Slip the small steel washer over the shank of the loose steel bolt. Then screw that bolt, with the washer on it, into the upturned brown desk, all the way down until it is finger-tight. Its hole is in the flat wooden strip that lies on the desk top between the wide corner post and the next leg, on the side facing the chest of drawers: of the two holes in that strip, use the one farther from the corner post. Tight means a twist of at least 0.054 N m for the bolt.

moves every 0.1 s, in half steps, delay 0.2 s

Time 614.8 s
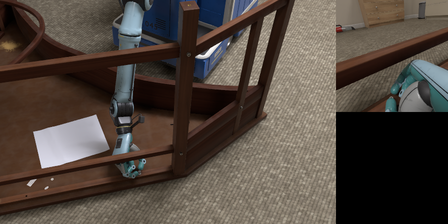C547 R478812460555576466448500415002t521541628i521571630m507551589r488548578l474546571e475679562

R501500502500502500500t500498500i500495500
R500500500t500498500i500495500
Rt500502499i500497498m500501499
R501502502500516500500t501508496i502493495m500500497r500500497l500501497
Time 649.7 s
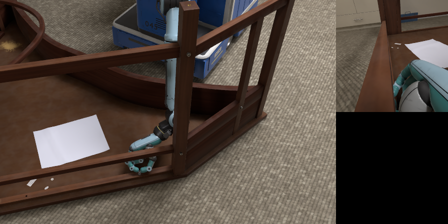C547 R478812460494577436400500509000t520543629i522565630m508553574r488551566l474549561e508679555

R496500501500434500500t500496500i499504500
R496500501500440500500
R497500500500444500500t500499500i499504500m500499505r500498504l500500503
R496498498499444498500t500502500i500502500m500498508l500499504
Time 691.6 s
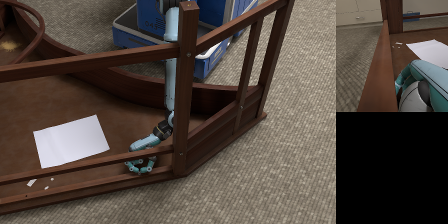C547 R478813460496579438400500506000t520542628i522565629m507554575r488551567l474549560e508679555

R496500501502434499500t501498500i500503500e436494538
R497500500502440499500t501497500i500503500e440502540
R496500498499444498500t500499500i499503500m500499505r500498504l501498504e443512543
R496500498499444498500m500499507l500499504e443516538
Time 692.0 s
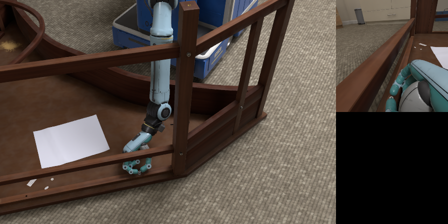C547 R478813460520579442405500467003t521540628i522568630m507554575r488551567l474549560e498676559

R494500499499444498500m500500507r500498508l501498507e441510522
R494498499500444500500t500501500m500501505l500499504e439502500
R495498497499446498500m500500503r500499505e438496483
R498500497500446497500m500500503l500500502
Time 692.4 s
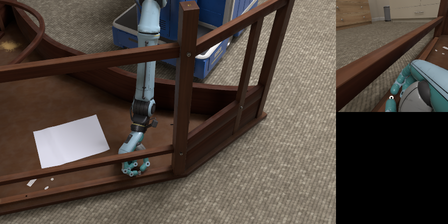C547 R478813460537579451421500439004t521540628i521571630m507553582r488548573l474547566e489677565

R498500497500448497500m500500503r500500503l501499503
R497498500502460499500l501500502
Rm500500502l501500502
hold
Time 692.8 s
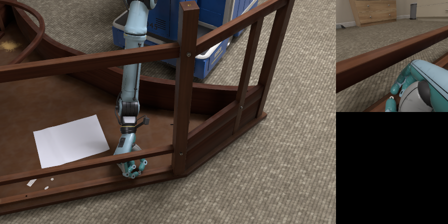C547 R478813460550579464442500418003t521540628i521571630m507553586r488548578l474546569e479677562

R499498498499498498500m500499502
hold
R500500500
Rt500503500i500497500
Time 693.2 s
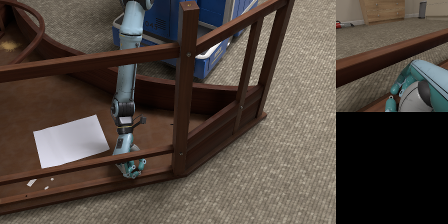C547 R478813460552579468448500415003t521540628i521571630m508552588r488548579l475546571e476677561

Rt500505500i501495500
R500500500500502500500t500505500i501495500
Rt500504500i501495500
Rt500499500i500498500
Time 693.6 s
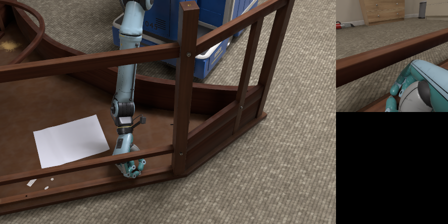C547 R478813460553579468448500415000t521544628i522568630m508552588r488548579l475546571e476678561

Rt500503498i500497498m500500499r500500499l500500499
R502500499500510500500t501507495i501493495m500500496r500500496l500500497
R503500500500528500500t501511494i502490494l501500497
R504500502500544500500m500500496r500500496l501501497
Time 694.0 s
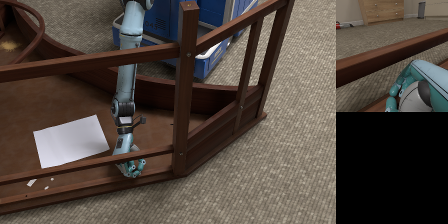C547 R478813460552579467447500415000t521544629i522566630m508552588r488548578l474546570e476678561

R504500502500554500500t502512494m500500496r500500497l501501497
R504500502500556500500m500500496r500500497l501501497e561492503
R504500502501558502500t502512494m500500496r500501497l500501497e561488487
R506500501501558502500
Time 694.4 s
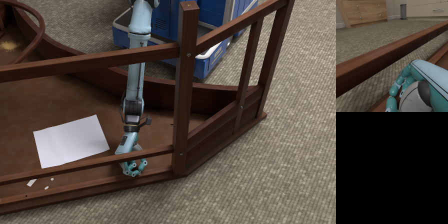C547 R478813460543578456428501431000t520544628i523566630m508552582r488548573l475547566e482677563

R506500501501562502500m500500496r500501497l500501497
R506500501501564502500
R506500501501568502500m500501497r500501497l500501498
R506500501501572502500
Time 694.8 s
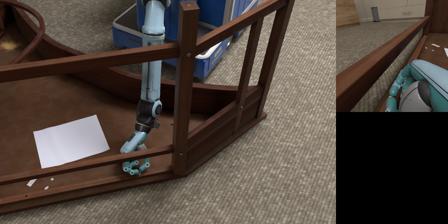C547 R478813460526578444409501459000t520544628i523566630m508552577r488549570l474549562e492675560

R506500498501572502500
R506500498501566502500m500501499r499502499
R504500499501546502500
hold
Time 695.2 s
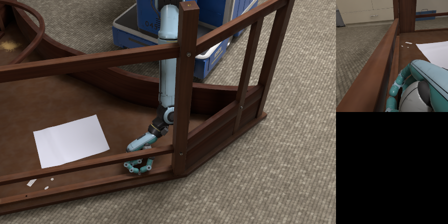C547 R478813460502578438400501498000t520543628i523565630m508553575r488550567l474549561e504676555

hold
hold
hold
R499500498t501506497i501495497
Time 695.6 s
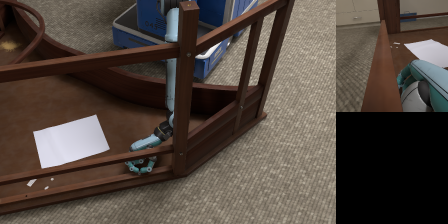C547 R478813460492579439401500513000t520544628i523566630m508554575r488551567l474549561e509680555

R499500498500496500500t500499500i500499500
R495500497500474500500i500501500
R492500496500450500500t500499500e457472507
R493500498500432500500t500499500i500502500e438472522
R493500501502430499500t500499500i500502500
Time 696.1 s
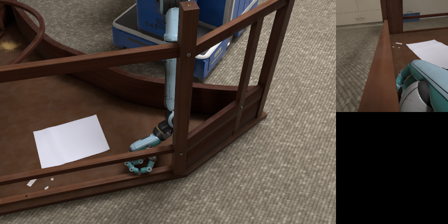C547 R478813460496579438400500506000t520542628i523566630m508554575r488551567l474549561e508679555

R496500501502434499500t500497500i499503500
R496500501500438497500t500497500
R497500500499440498500t500498500i499503500m500499503r500499502l500499502
R496500501499442498500t500501500m500498508r500497506l500498504
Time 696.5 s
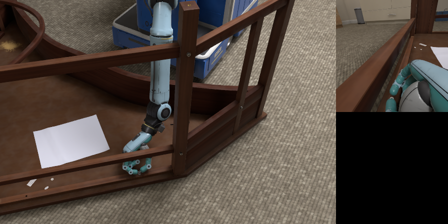C547 R478813459520579442405500467004t520540628i522569630m508554575r488551567l474549561e498675558

R494500499499444498500t500502500m500498509r500499505l500499503e443516531
R494500499499444498500m500499508r501497505l501498506e439508510
R496500498499444498500m500500506r501498504l501499505
R496500498500444500500m500500503r500498504l501499505
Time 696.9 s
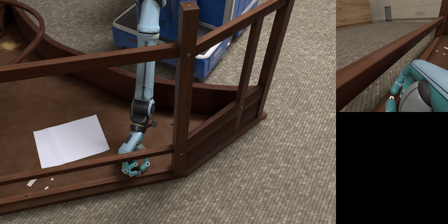C547 R478813460537579452421500438003t520540628i521571630m508551583r488549572l474548565e489677564

R497502500502450499500m500501502
R497500500502464499500r500500502
Rr500501502
hold
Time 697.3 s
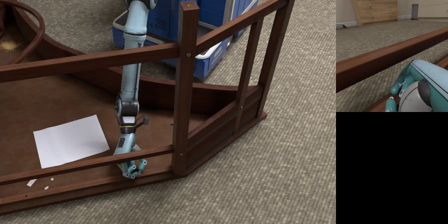C547 R478813459550579465443500418003t520541628i521571630m508551588r488547577l474546570e479678563

hold
hold
Ri500499500
Rt500504500i500495500
R500500500500502500500t500505500i500494500
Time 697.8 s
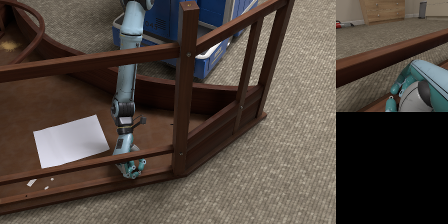C547 R478813460552579468448500415003t520541628i521571630m508552588r488548579l475546571e477678562

Rt500505500i501494500
Rt500499499i501494499
Rt501501498i501497498
R500500500500504500500t501504497i501497497m500500498r500500498l500500498
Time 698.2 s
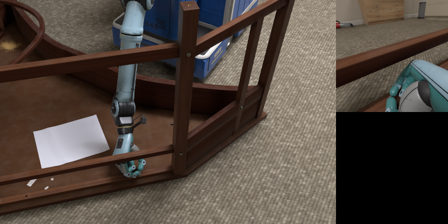C547 R478813460552579468447500415000t520544629i522566631m508552588r488548579l475546571e477678562

R502500503500520500500t501506497i501496497m500500496r500500497l501501497
R502498503500538500500r500500496
R504498502500548500500t501507497i501494497m500500496r500500497l501501497
R505498503500552500500m500500496r500501497l500500497e557496511
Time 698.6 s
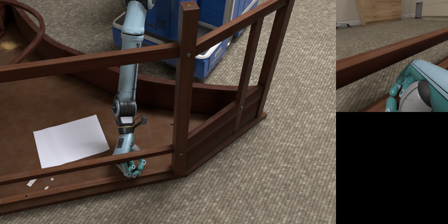C547 R478813460550579465442500418000t521543628i523566630m508552585r488548576l475547568e478678562

R505500503500552500500t502508497i501493496r500501497l500500497e557492498
R504500502500556500500i501492496m500500497r500501497l500501498
R504500502501558502500
R506500501501562502500t502510495i502491495m500501497r500501498l500501498
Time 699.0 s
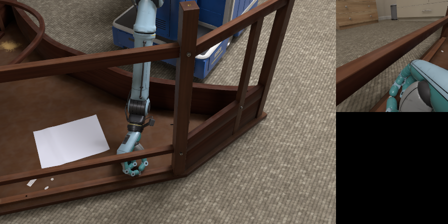C547 R478813460538579451421501439000t520544628i523566630m508552581r488548572l475548565e486677565

R506500501501566502500
R507500499501570502500t502511494i501491494m500501498r499501498
R507500499501572502500
R507500499501570502500t502512494i501490493m500500498r500501498l500501498
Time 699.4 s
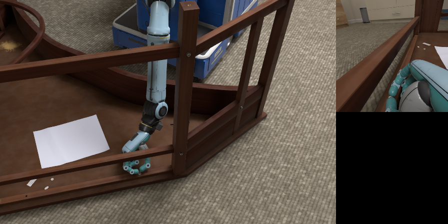C547 R478813460519579441404501471000t521543628i524565630m508553578r489549570l474549563e496675559

R507500499501560502500
R504500499501538502500i502490494m500500498r500501498
hold
R500500500501506502500
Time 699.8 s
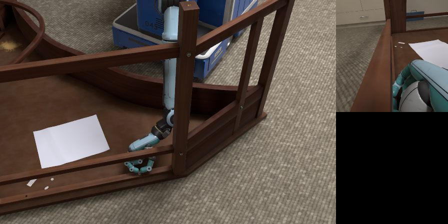C547 R478813460495579438400501508000t520543628i522565630m508553575r488550568l474550561e507678555

hold
hold
Rt502509496i501493496
R499500498500494500500t501504498i501497498
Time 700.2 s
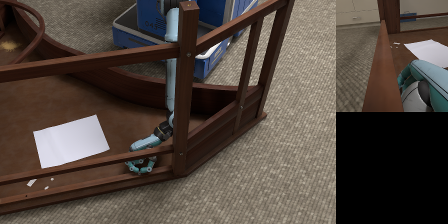C547 R478813460492579439401500513000t520543628i522565630m508553575r488551567l474550561e509680555

R496500498500474500500t500499500i500501500
R495500497500450500500e459472510
R493500498500432500500t500499500e439474523
R494500499502430499500t500499500i500502500e433484535
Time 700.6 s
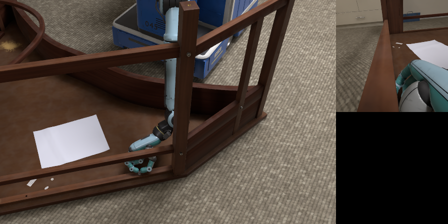C547 R478813460496579439400500506000t520542628i522565630m508553575r488551567l474550561e508679555

R496500501500436497500t500498500i499503500e436494538
R497500500499442498500t500496500i499503500
R497500500499444498500t500498500i499504500m500499505r500499502l500498504
R496500498499444498500t501501500m500499507r500498508
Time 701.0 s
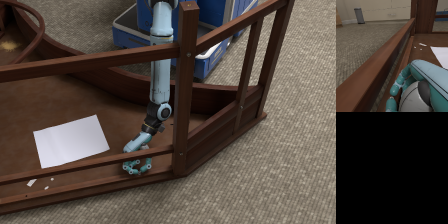C547 R478813460519579442405500468002t520540628i522568630m508553575r488551567l474550561e499676559

R494500499499446498500m500500507r500498507l501498507e443512528
R494500499500446500500t500502500m499500507r500499503l501500504e441502503
R496500498500446500500m500500503r500500502l500500503e438494480
R496500498502446499500m500500503r500499503l500500502
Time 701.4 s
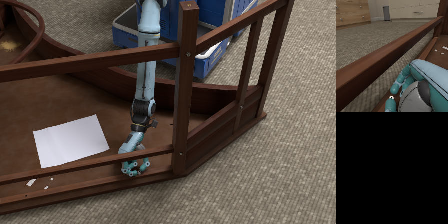C547 R478813460536579451420500440004t521540628i521571630m508552582r488548574l474547567e490678566

R496500498500448497500m500500503
R497498500500460497500r500500503l501500502
R498500501500476497500m500500502
Rl501499501
